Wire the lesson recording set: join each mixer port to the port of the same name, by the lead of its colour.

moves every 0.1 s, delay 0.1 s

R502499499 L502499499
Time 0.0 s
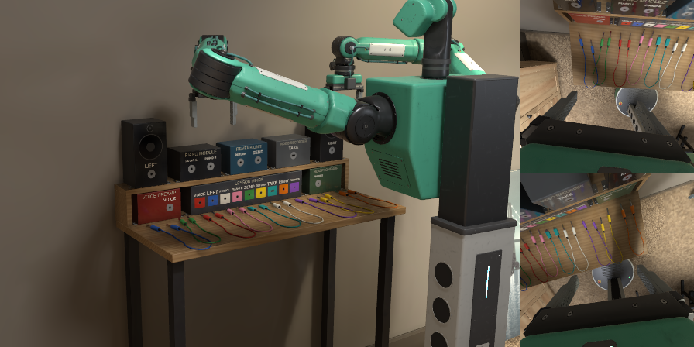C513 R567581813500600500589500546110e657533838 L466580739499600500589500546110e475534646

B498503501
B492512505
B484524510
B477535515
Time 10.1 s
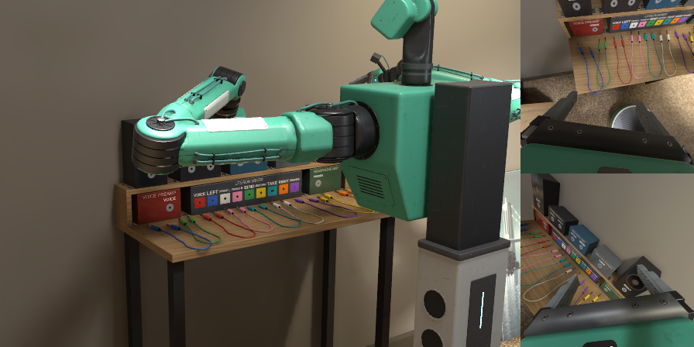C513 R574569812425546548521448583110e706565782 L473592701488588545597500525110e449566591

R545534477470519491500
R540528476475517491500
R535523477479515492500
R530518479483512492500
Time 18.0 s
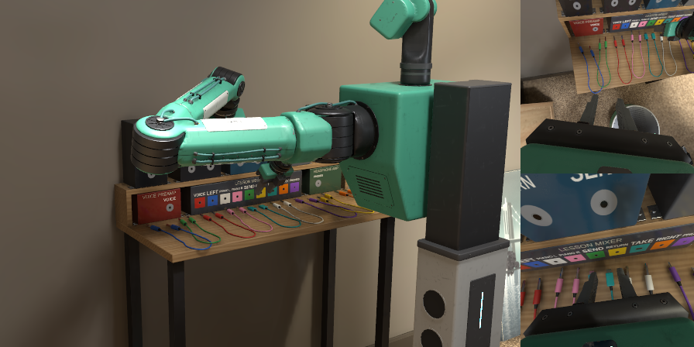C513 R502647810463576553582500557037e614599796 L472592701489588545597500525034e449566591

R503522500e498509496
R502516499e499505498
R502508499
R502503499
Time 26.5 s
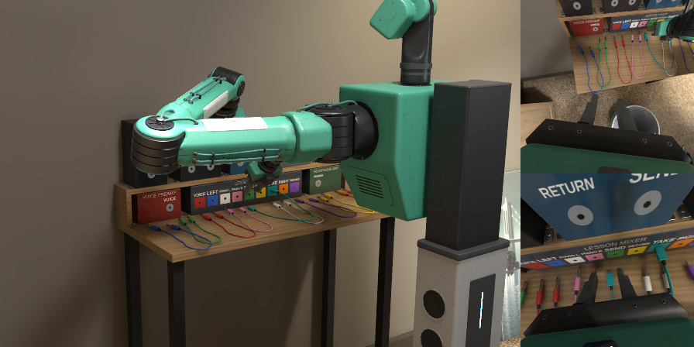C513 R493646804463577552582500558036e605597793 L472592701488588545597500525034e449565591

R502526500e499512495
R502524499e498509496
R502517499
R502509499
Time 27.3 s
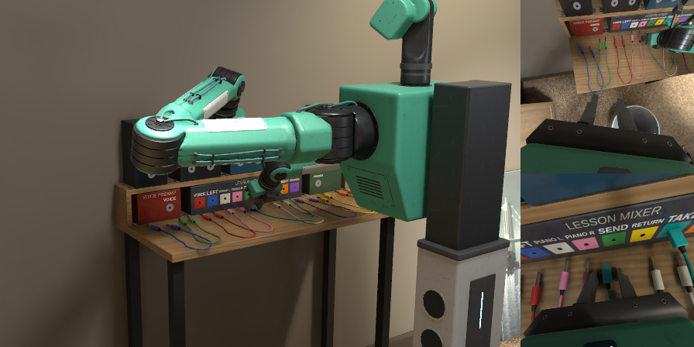C513 R493658804463577553582500558036e605604790 L472592701488588545597500525034e449566591

hold
R501500500500500500463
hold
hold
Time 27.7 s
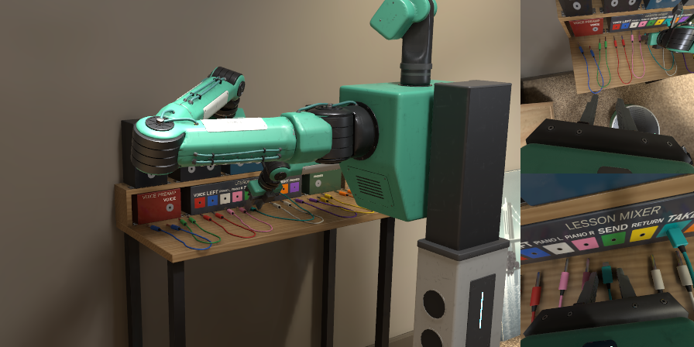C513 R493658804463577553582500557024e605604790 L472592701489588545597500525034e449566591

hold
hold
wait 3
R505495495
R512487486
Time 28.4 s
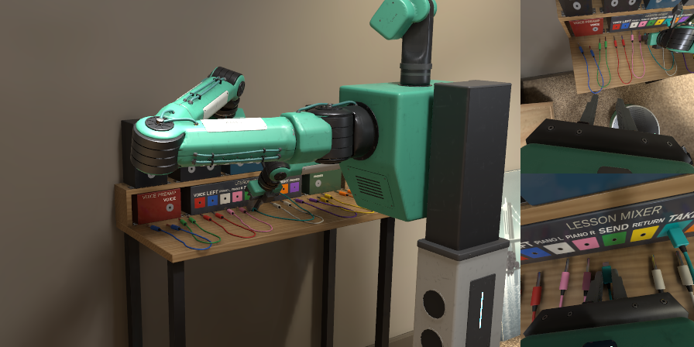C513 R493658804464577553582500557016e605604790 L472592701489588545597500525034e449566591

R516474481
R518462481e510485510
R524460486e515482512
R535466495e527485514
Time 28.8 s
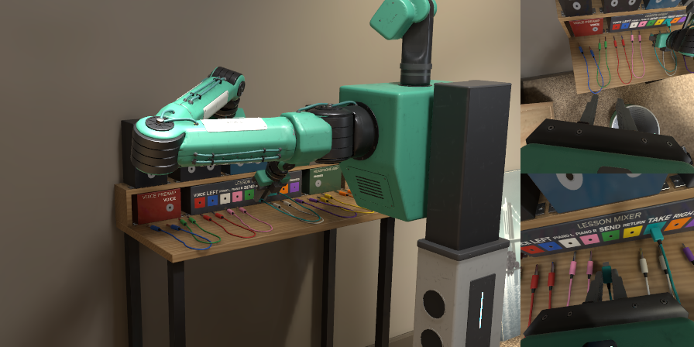C513 R500646796463576553582500557016e609601793 L472592701489588545597500525034e449566591

R543473503500500500500e536488515
R547477509e541489514
R544479516e543488512
R539480525e541487509
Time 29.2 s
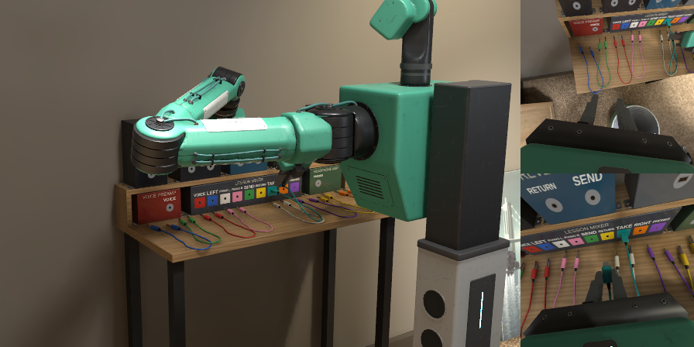C513 R520634799463576553582500557016e629594801 L473592701489588545597500525034e449566591

R532480534e538487507
R525481540e531487505
R520482544500501500500e526486504
R515483545e521486503
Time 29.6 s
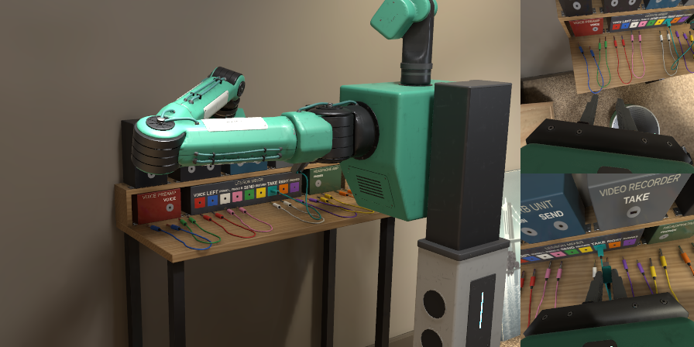C513 R530627814463577553582500557016e641589803 L472592701489588545597500525034e449566591

R512485542
R509487535
R506491523
R503495510
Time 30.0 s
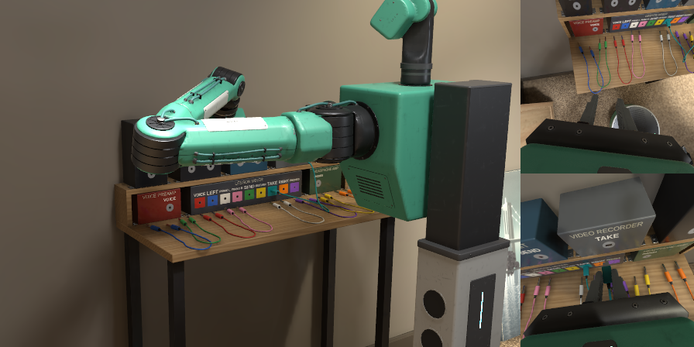C513 R535621831464577553582500557016e648584804 L473592701488588545597500525034e449566591

R501499502
R500499500
hold
hold
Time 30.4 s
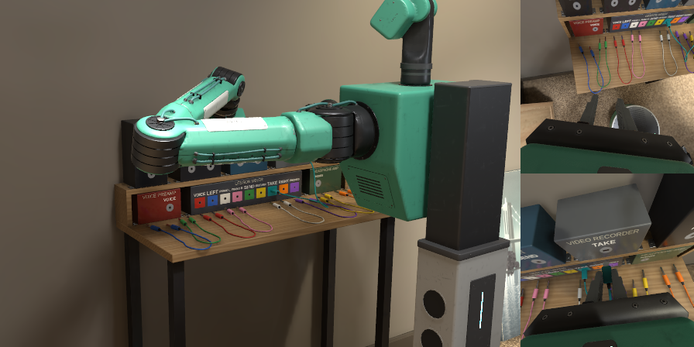C513 R535620832464576553582500557016e648584804 L472592701488588545597500525034e449566591

hold
hold
hold
R501500499
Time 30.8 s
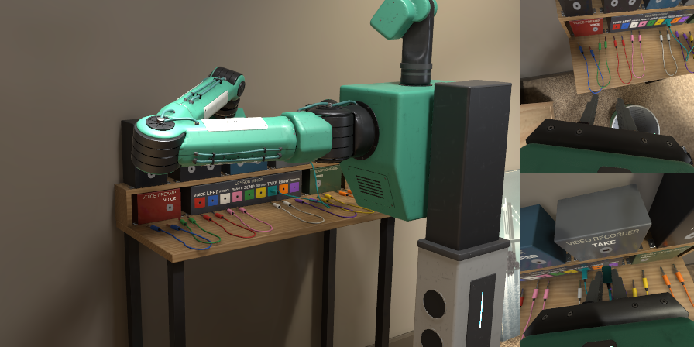C513 R535620832464576553582500557016e648584804 L472592701488588545597500525034e449566591

hold
hold
R501499499
hold
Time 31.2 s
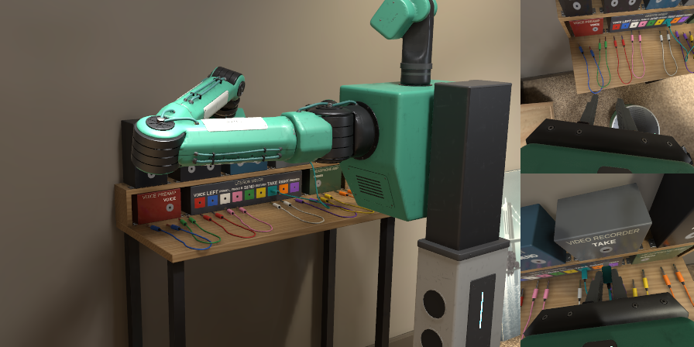C513 R535621832464576553582500557016e648584804 L472592701488588545597500525034e449566591

hold
hold
hold
R498499508
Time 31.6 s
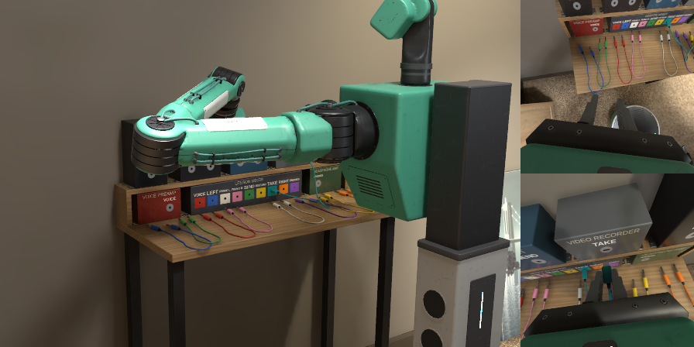C513 R535621832464576553582500557016e648584804 L472592701488588545597500525034e449566591

R496499516500500501500
R495499515
R495499510
R496498507
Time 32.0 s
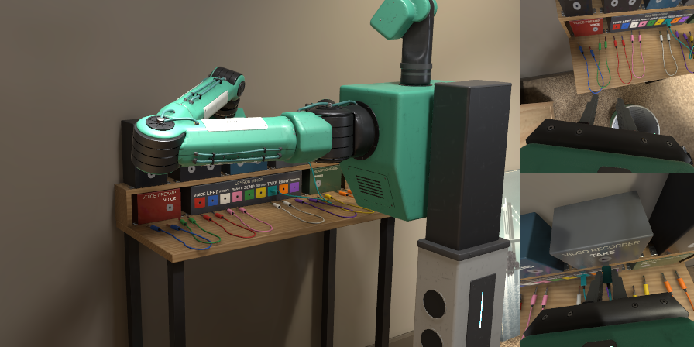C513 R533621838463576553582500557016e647584804 L472592701488588545597500525034e449566591

R498498505
R499498503
hold
hold
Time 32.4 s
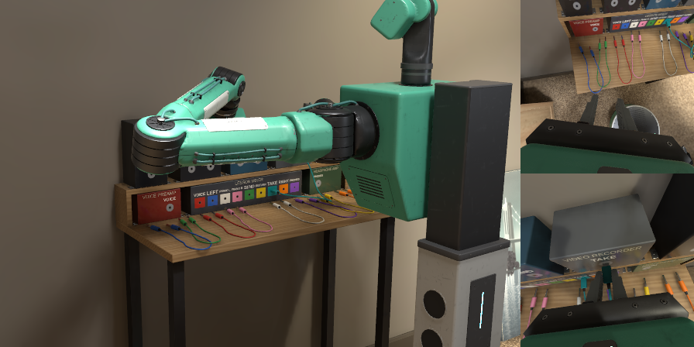C513 R532621839464577553582500557016e645584804 L473592701488588545597500525034e449566591

hold
R499498503
R498498505
hold
hold
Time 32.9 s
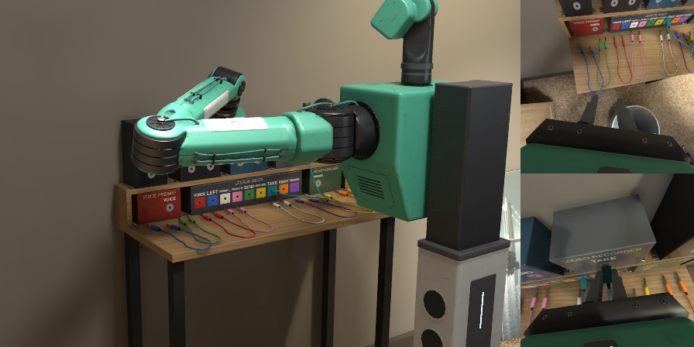C513 R531621839464577552582500557016e644584804 L473592701488588545597500525034e449566591

hold
hold
R498499505
R496499507
R495499508
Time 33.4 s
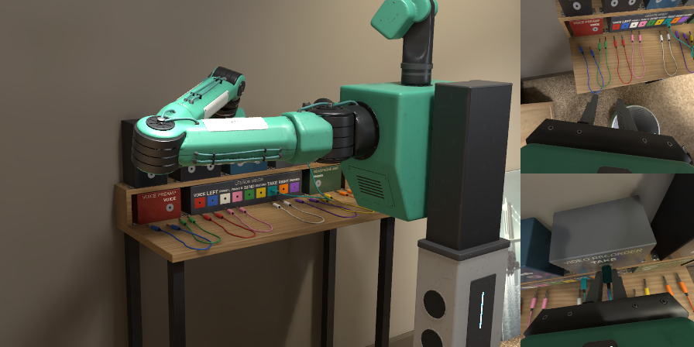C513 R531621840464577553582500557016e644584804 L473592701488588545597500525034e449566591

R495499510
R495499510
R495499510
hold
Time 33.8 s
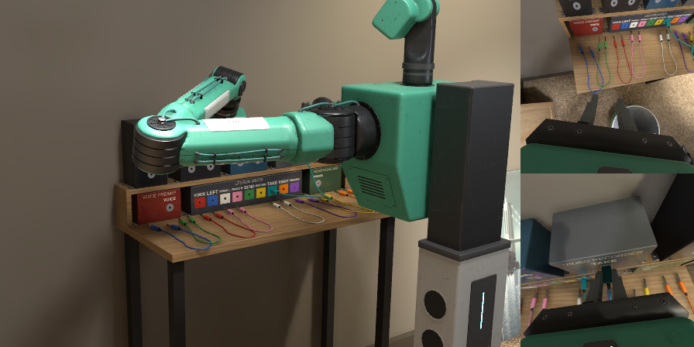C513 R531620840465578551582500557016e643584804 L473592700488588545597500525034e449566591

hold
R499499504
R502499499e507499500
R502499498
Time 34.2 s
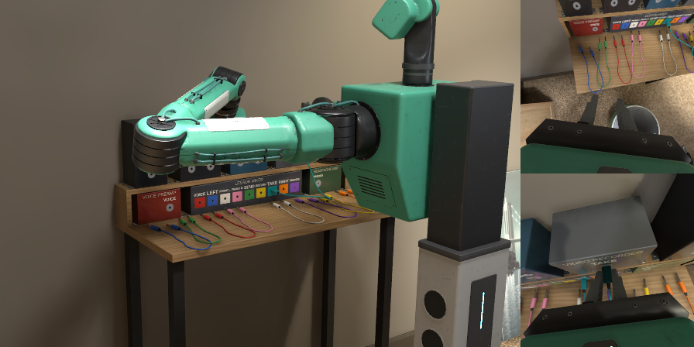C513 R531621840464578552582500557016e643584804 L473592701488588545597500525034e449566591

R502499498
hold
hold
R501499499500500500520 L497508511501499501500
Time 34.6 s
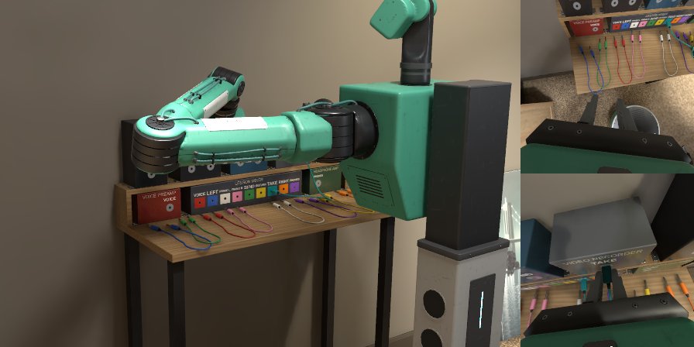C513 R531621840463576553582500557016e644584804 L472592701488588545597500525034e449565591

R503497497 L492517525502498501500
R507487490 L488524534503497501500
R514477483 L486528539504497502500
R524472477500499500500 L485530540504496502500
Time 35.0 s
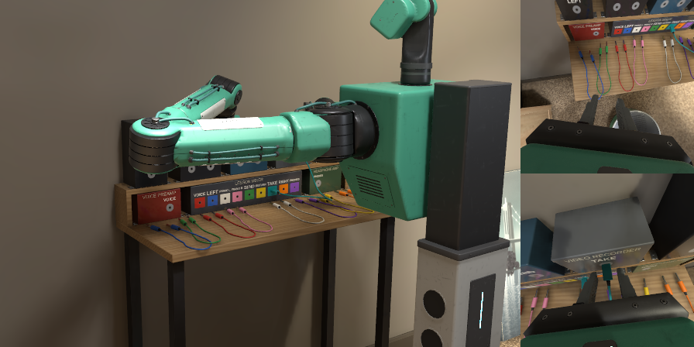C513 R532618838463576553582500557036e646583804 L469599710486587547596500528034e446568598

R533473474499497499500 L485529540504496501500
R540479473498495498500e536488497 L486529541504497501500
R544485473497494497500e541486495 L485530541504496502500
R546488474497494497500 L485529541504496502500
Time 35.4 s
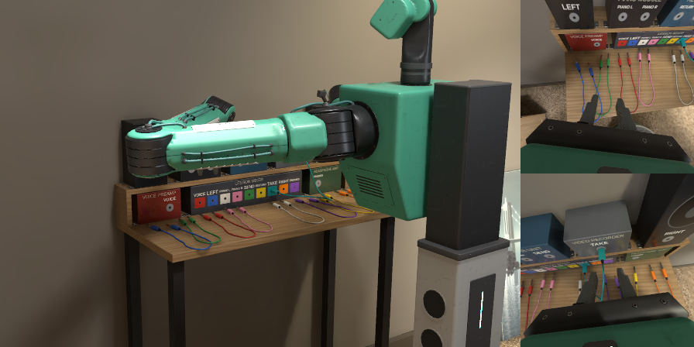C513 R545608827462577551580500560036e659578803 L462613728483584551595500532034e442574613

R547488474496494497500 L484529542504496502500e497516537
R547487474496493497500 L484529541504496502500e499516537
R546488473497493496500 L484529540504496502500e500516534
R546488473497494496500 L485529540504497502500
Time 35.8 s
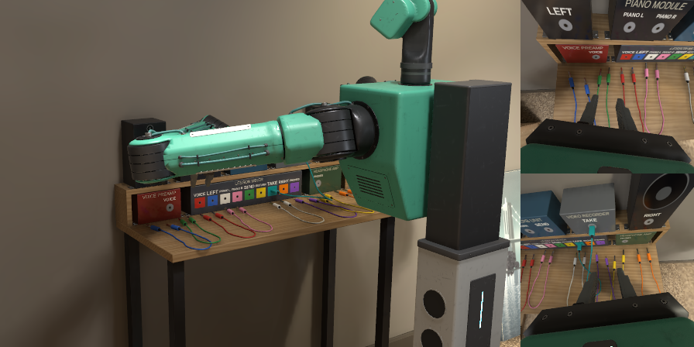C513 R565603816461581543574499568036e679573798 L455627747477581554593501538034e440581628

R546487474497494497500 L485528540504497502500
R546488474496493497500 L486525534504497501500
R546488473496493497500 L489519527503497501500
R546487473497493497500 L494510515502498501500
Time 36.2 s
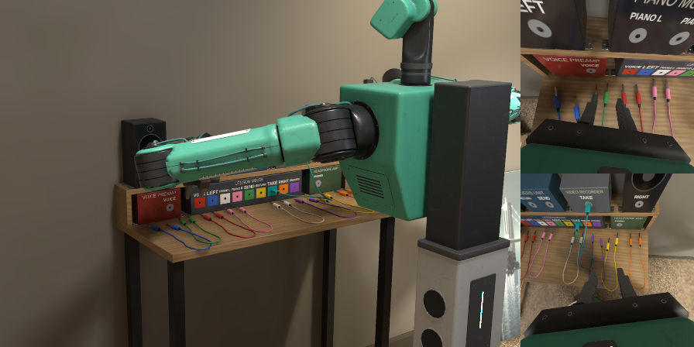C513 R585598805461585536567499575036e698570789 L448640764474578557591500542034e442589642

R544488474497494497500 L498503504
R536490478497495498500 L499500499
R526492484498496498500
R513496492
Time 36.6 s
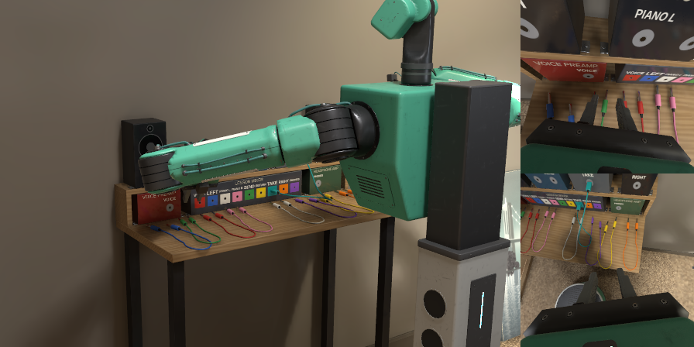C513 R603593794461587529560500580036e715566774 L447643767472577558590500543034e443591646

L500500500
hold
hold
hold
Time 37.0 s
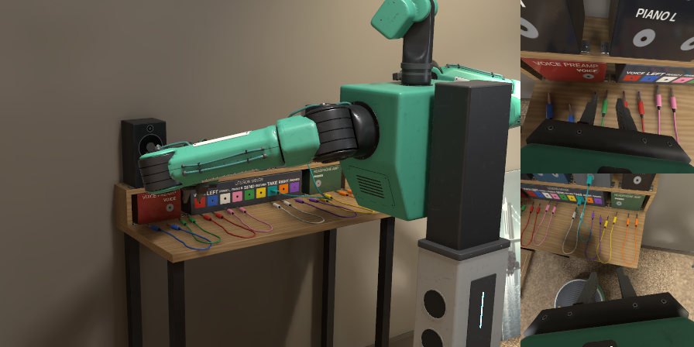C513 R606592792462588528558500581036e718566771 L446643768472577558590500543034e443591646

hold
hold
L500499498
hold
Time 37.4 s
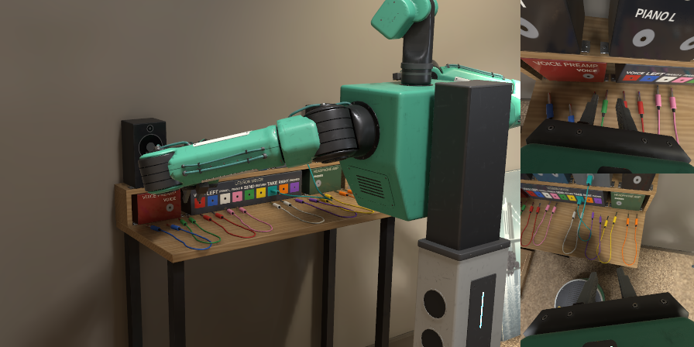C513 R606592792462588528558500581036e718566771 L447643768472577558590500543034e443591646

hold
L500499499
hold
L500504499500500500490
L501514499
L502523499
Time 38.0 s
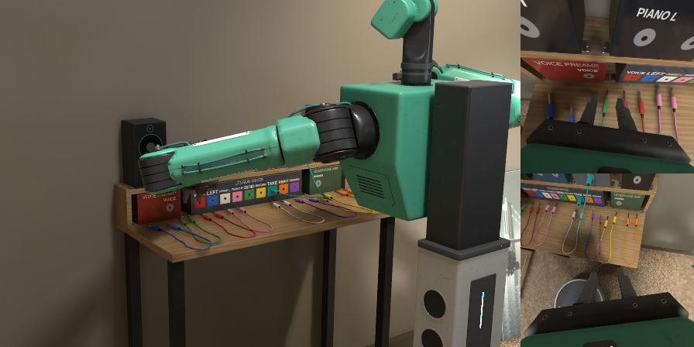C513 R606592792462588528558500581036e718566771 L446644767472577558590500543026e443592645

L501528499e503510503
L501528499
L501522499
L501514499
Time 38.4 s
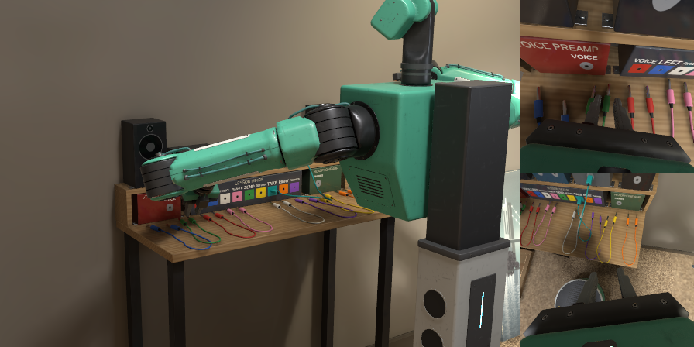C513 R606592792462588528558500581036e718566771 L447657767472577558590500543024e445597646

L500506499
hold
L500500499
hold
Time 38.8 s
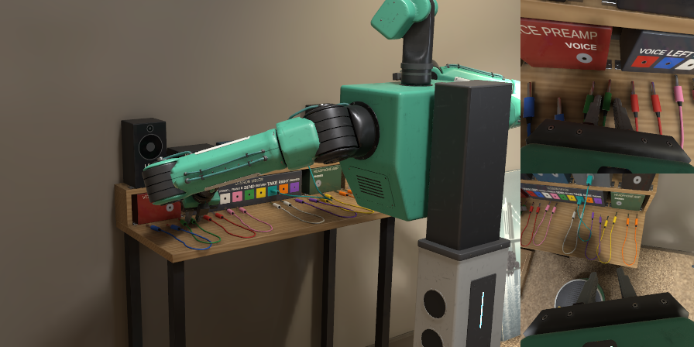C513 R606592792462588528558500581036e718566771 L447660767472577558590500543024e445598647

hold
hold
L500499499500501500476
hold
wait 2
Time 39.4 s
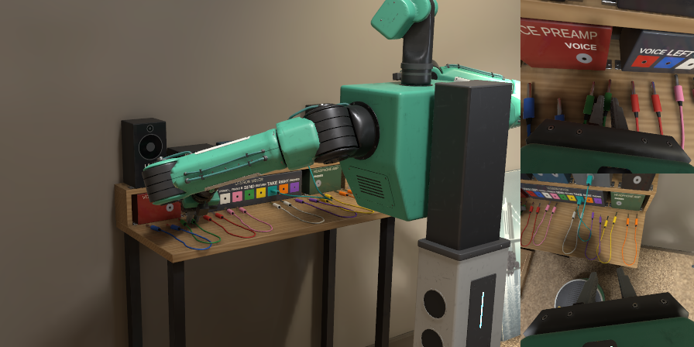C513 R606592792462588528558500581036e718566771 L447660767473577558591500543012e445598646

hold
hold
L504494493
L509484482
L510471477
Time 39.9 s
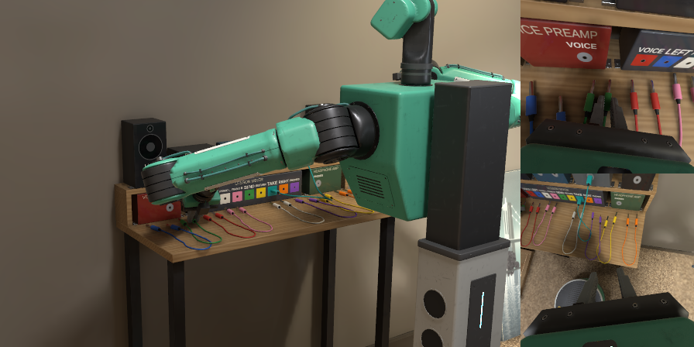C513 R606592793462588528558500581036e718566771 L448658765472577558590500543012e445598645

L509459478e493480481
L506451483501499500500e493476485
R501499499 L501447488502499501500
L496446491503498502500
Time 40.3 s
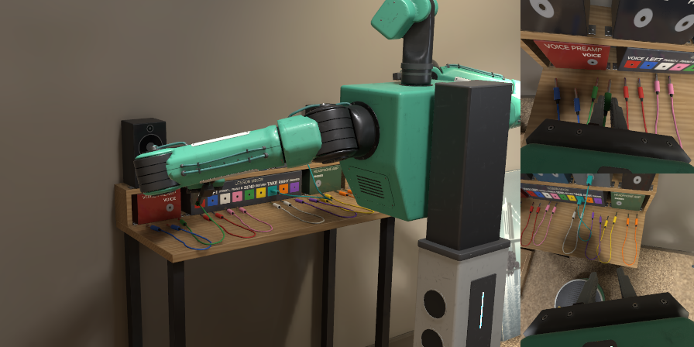C513 R606592792462588528558500581036e718566771 L451637757471575559590500543012e441588635

L493445491504497502500
L491446490505497503500
L490446490505497503500
L491446490505497503500e498481490
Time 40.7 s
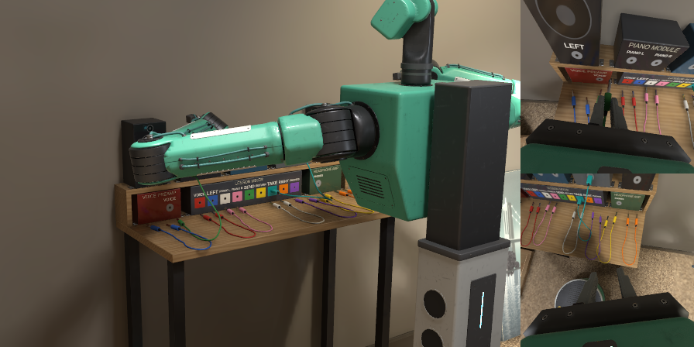C513 R606592792462588528558500581036e718566771 L448616753466571562588501547012e440582631

L492445491505497503500e498480491
L494446491505498503500e499483493
L495446492505498503500e499485494
L496445492505498502500e499486497
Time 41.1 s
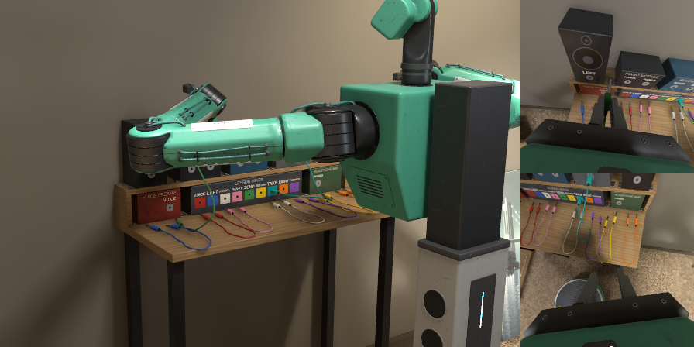C513 R606592792462588528558500581036e718566771 L444592750461564566586501550012e440574627

Re499500501 L497445493504499502500e499484500
L499445493504499503500
L500444494504499503500
L500446494504499502500
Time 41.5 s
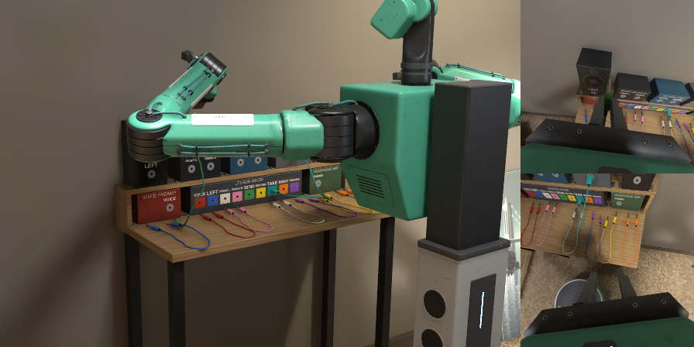C513 R606592792462588528558500581036e718566771 L443568747457558569585500552012e440567626

L500445494504499502500
L500444493504499502500e501480509
L501445493503500502500e501479508
L501445493503500503500e501481510
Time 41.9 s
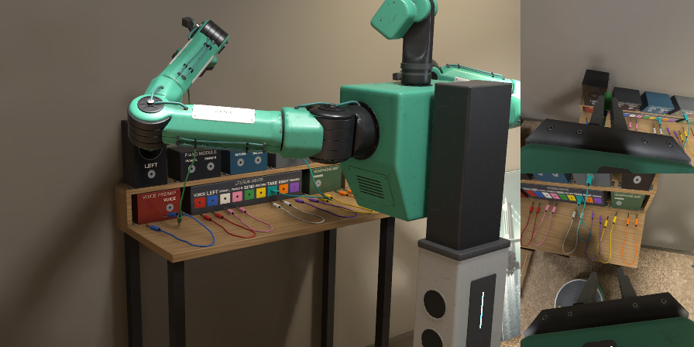C513 R606592792462588528558500581036e718566771 L443544745455553572585500553012e440560629

L500446494504499503500e502481512
L500452495504499502500
L501463495503499501500
L501476496
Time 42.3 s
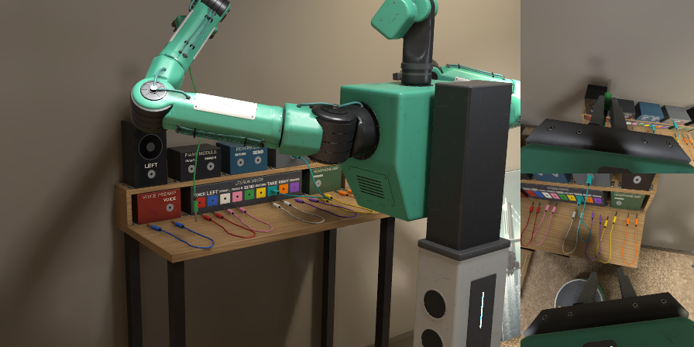C513 R606592792462588528558500581036e718566771 L442522743453548574584500554012e441551633

L500489497501500501500
hold
hold
hold
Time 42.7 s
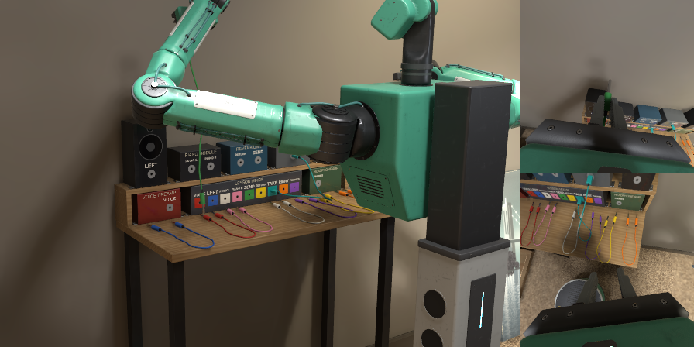C513 R606592792462588528558500581036e718566771 L442518742452547574584500554012e441549634

hold
hold
L501500500
hold
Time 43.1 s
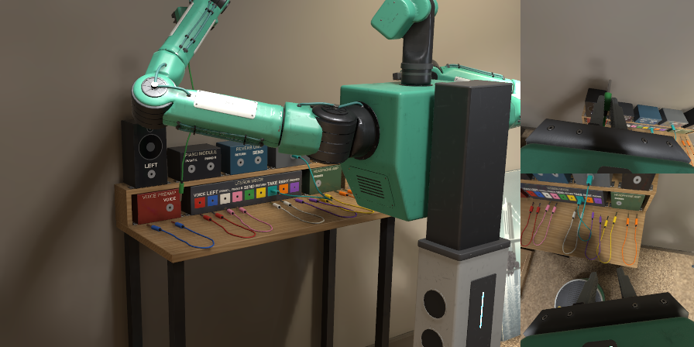C513 R606592792462588528558500581036e718566771 L442518742452547574584500554012e441549634

hold
hold
hold
hold
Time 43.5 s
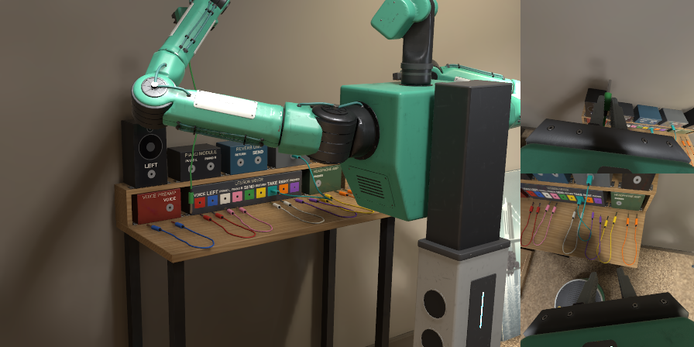C513 R606592792462588528558500581036e718566771 L442518743452547574584500554012e441549635

hold
hold
hold
hold
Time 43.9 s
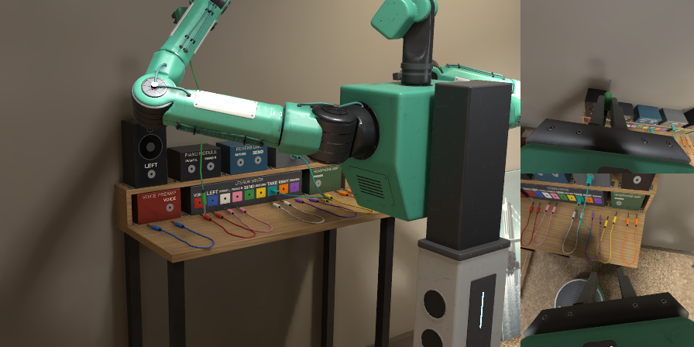C513 R606592792462588528558500581036e718566771 L442518743452547574584500554012e441549635

hold
hold
hold
hold
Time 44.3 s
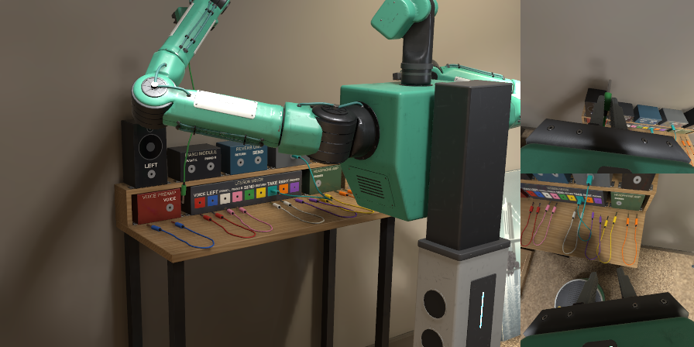C513 R606592792462588528558500581036e718566771 L442518743452547574584500554012e441549635

hold
hold
hold
hold
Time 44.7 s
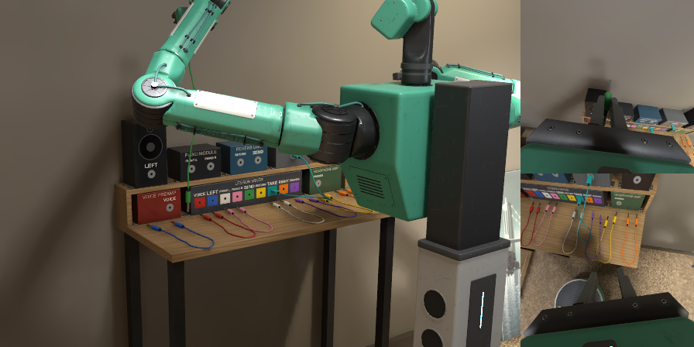C513 R606592792462588528558500581036e718566771 L442518743452547574584500554012e441549635

hold
hold
hold
hold
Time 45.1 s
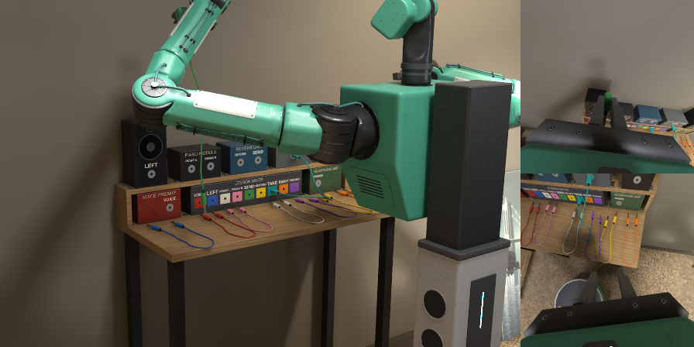C513 R606592792462588528558500581036e718566771 L442518743452547574584500554012e441549635

hold
hold
hold
hold
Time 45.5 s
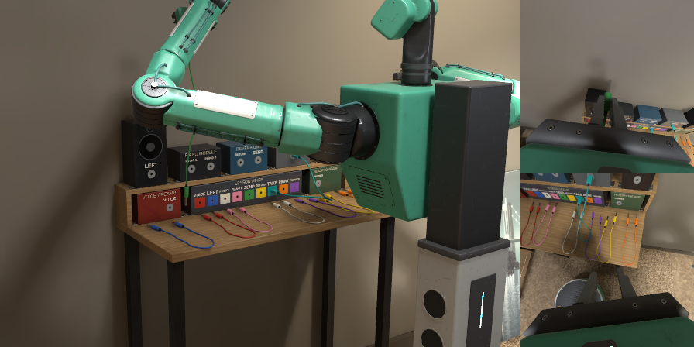C513 R606592792462588528558500581036e718566771 L442518743452547574584500554012e441549635

hold
hold
hold
hold
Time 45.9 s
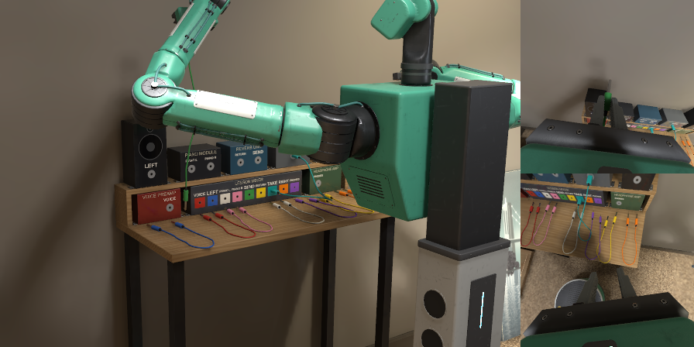C513 R606592792462588528558500581036e718566771 L442518743452547574584500554012e441549635

hold
hold
hold
L501497503
